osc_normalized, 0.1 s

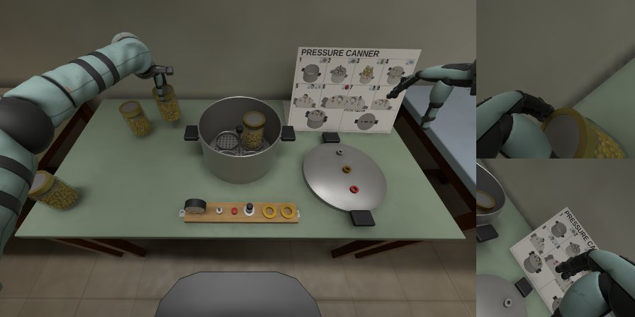R 478 -361 312, 0 0 -100, 99 17 0, 81, tips 13 -10 103, 18 89 104, 3 90 105. L 741 264 170, 0 0 -100, -99 -16 0, 66, tips 13 0 105, 18 -79 105, 3 -79 105. Base. Head 0 45. Camera 165 0 577, 57 0 -82, 0 -100 0

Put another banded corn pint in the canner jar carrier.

[0.000, 0.000, 0.000, 0.000, 0.000, 0.000, -1.00, 0.000, 0.000, 0.000, 0.000, 0.000, 0.000, 0.000, 0.000, 0.000, -0.023, -0.047, 0.135, 0.001, 0.003, -0.039, -0.28, 0.000, 0.000, 0.000, 0.000, 0.000, 0.000, 0.000, 0.000, 0.000, 0.000, 0.000, 0.000, 0.000, 0.000]
